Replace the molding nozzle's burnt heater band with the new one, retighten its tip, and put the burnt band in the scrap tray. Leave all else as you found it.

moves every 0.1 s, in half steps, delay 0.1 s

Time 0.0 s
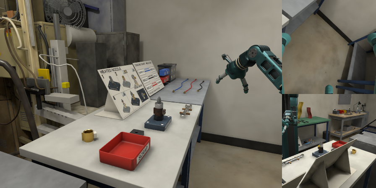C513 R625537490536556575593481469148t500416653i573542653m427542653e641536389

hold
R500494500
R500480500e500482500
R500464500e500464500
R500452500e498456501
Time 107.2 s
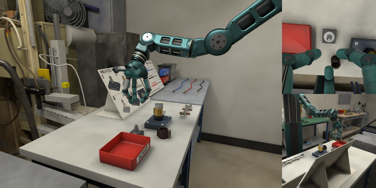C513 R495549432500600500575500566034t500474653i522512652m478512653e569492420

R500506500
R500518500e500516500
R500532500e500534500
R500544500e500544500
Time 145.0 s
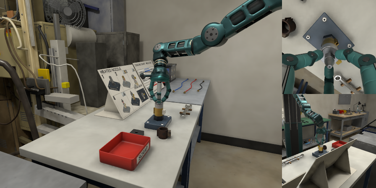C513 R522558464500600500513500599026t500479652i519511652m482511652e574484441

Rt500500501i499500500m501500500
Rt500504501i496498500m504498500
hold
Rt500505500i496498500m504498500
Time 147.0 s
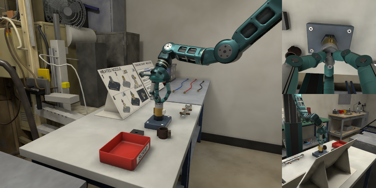C513 R522558464501600500582500558015t500486652i515509652m486508652e587501432

R504500501502598501500
R504500501500598500500
R504500501501598498500
R503498499503570499500
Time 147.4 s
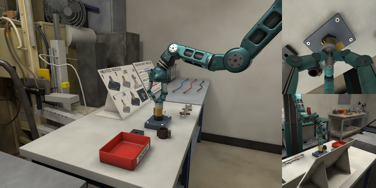C513 R522558464500600499599500489015t500485652i514508652m487508652e592508423

R503498499503532499500
hold
hold
R503498499501492498500t500511495i485492492m514493492
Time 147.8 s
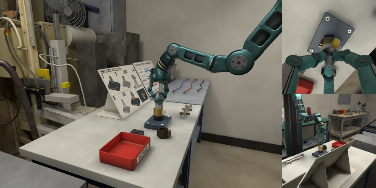C513 R522558464500600499591500458015t500485652i514508652m487508652e592510420

R503498499500482500500t500505498i493496497m507497497
R506500499500452500500t500499500i501500500m499500500
R504500501501420498500
R503500499501404498500t500499499i502501500m498501500
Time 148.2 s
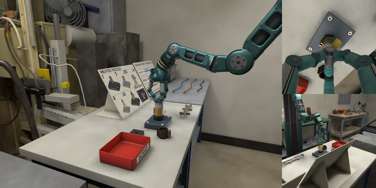C513 R522558464500600500597500474016t500484653i515508652m487508652e593509422

R500500500500402500500t500499499i503501500m498501500
R500500500497402501500t500498499i504502500m496502500
R500500500497402501500
R499498502500400500500m498501500
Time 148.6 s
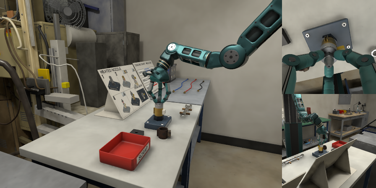C513 R522558464500600500590499544022t500481652i517510652m484509652e589504429

R499498502500402500500t500499500i500500501
R499498502498408499500t500499500m499500500
R500500500498414499500
R500498500500440500500
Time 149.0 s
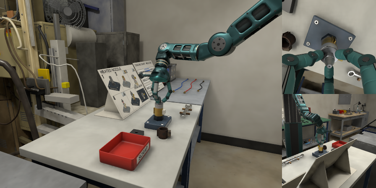C513 R522558464500600501539499592025t500479652i519511653m482510652e579492438

R501498498500474500500
R501500498i500500499
hold
hold
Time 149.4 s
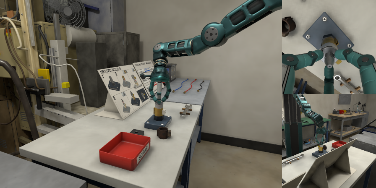C513 R522558464500600500513500599026t500479652i518511653m482511652e574484441

Ri499500500
Rt500504500i496498500m504498500
hold
Ri496498500
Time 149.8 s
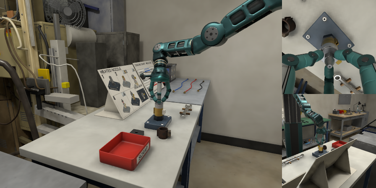C513 R522558464500600500513499599022t500481652i517510652m483510652e574484441

Rt500504500i501500500m504498500
Rt500501500i498499499m501499500
Rt500505498i491495496m507496497
Rt500508496i486492493m511494494
Rm511494494
hold
Ri488493494
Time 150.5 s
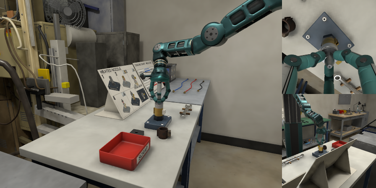C513 R522558464500600500513499599017t500484652i516509652m486508652e574484441

R500498500500504500500
R500498500500510500500
R500500500500538500500
R500500500500572500500
R500500500500592500500
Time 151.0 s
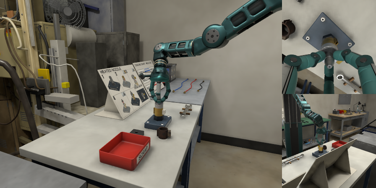C513 R522558464501600500526499597017t500484652i515509652m486508652e576488439

R502500501500598500500t500509496i486492493m512493493
R502500501502598501500t500510495i485491492m514493492
R502500501502598501500t500511494i484490490m515492491
R502500501502598501500i484490491
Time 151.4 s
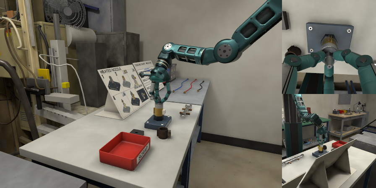C513 R522558464501600500582499558017t500484652i515509652m486508652e587501432

R503500499500600500500m514492492
R503500499500598500500
R503500499502596501500
R503498499502570501500
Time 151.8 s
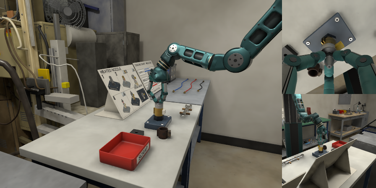C513 R522558464500600499599500489016t500484652i515509652m486508652e592508423

hold
R503498499501506498500
hold
hold
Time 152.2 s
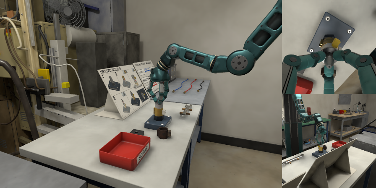C513 R522558464499600500591500459016t500484651i515509652m486508652e593510420

R503498499500494500500t500510495i486491492m513493493
R503498499500482500500t500505498i494496497m506497497
R504498501498450499500t500499500i500500501m499500500
R504500501499416497500t500499500i501500500
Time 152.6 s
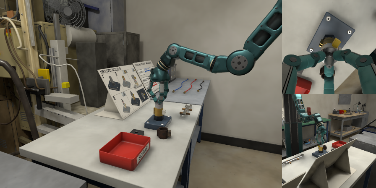C513 R522558464500600500593501464017t500483652i515509652m486508652e593510421

R502500501500400500500t500499500i502501500m498501500
R500500500499398502500t500499499m497502500
R499500502497398501500i502501500m498501500
R499500502498396499500t500499499
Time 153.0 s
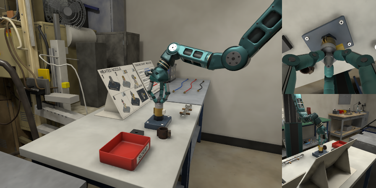C513 R522558464500600500596500530021t500481652i517510652m485509652e590506427

R499498502500396500500
R500498500499404502500
R498498499497440501500t500500501i501501500m498501500
Rt500499501m498501501
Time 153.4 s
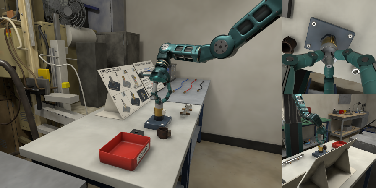C513 R522558464500600500550500587023t500480651i518510652m484509652e581494437

R501500498500498500500m498501501
hold
hold
hold
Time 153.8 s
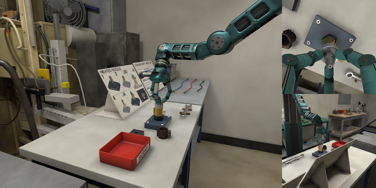C513 R522558464500600500541500591026t500479652i519511652m482510653e580492438

R499500502
Rt500504501i496498500m504497500
hold
Rt500505500i496498500m505497500
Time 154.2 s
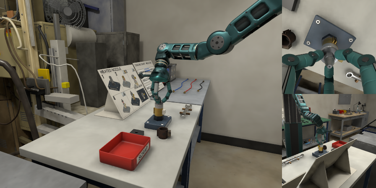C513 R522558464500600500542500591022t500481653i517510652m483510653e580492438

Rt500506500i496497500m505497500
Rt500506500i499500500m505497500
Rt500503499i496498498m504498498
Rt500507495i489494494m510494493
Rt500509494i486492492m512493492
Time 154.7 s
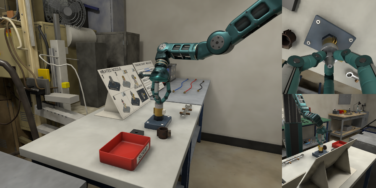C513 R522558464500600500542500591016t500485654i516509653m487508654e580492438

Ri488493493
hold
R500498500500502500500
R500498500500508500500
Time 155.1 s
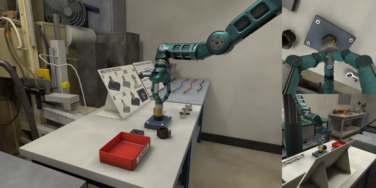C513 R522558464500600500542500591014t500485652i514508652m488507652e580492438

R500498500500532500500
R500498500500568500500
R502498501500594500500
R502498501502602501500
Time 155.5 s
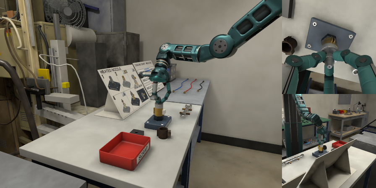C513 R522558464501600500563500577014t500485652i514508652m487507652e583497435

R502498501503602499500i488493494
R502500501500602500500t500511495i487492493m513493492
R503500499500604500500t500512494i485491492m515492491
R503498499503604499500i484491491m516491490
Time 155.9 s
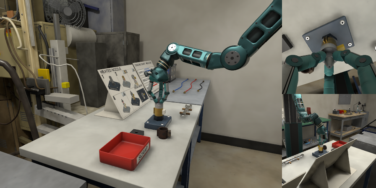C513 R522558464500600499599500513014t500485652i514508652m488507652e591507426

R503498499503580499500t500513494
R503498499502540501500
hold
hold
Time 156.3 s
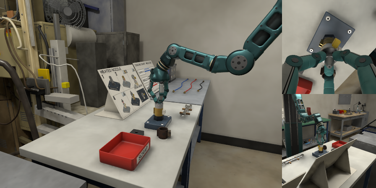C513 R522558464499600500591500459013t500485652i514508652m488507652e593510420

R503498499501494498500t500509495i488493494m512493493
R503498499501482498500t500503498i496498498m504498498
R504498501499450497500t500499500i501500500m499500500
R504498501498420499500t500499500m499501500
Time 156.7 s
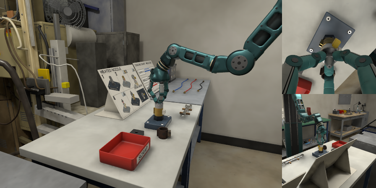C513 R522558464500600500593500463014t500485652i514508652m487507652e593510421

R502500501500404500500t500499500i502501500m499501500
R500502500500400500500t500499500i502501500m499501500
R500500500497402501500t500497499i504502500m496502499
R500500500497402501500i504502500
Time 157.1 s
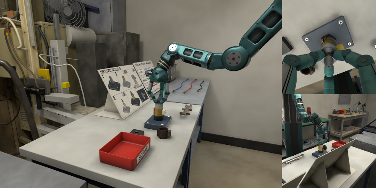C513 R522558464501600501596499527020t500481653i516509652m485509653e590506427

R500498500498402499500i502501500m497502500
R500498500500402500500
R499498502499408502500
R498500499498414499500
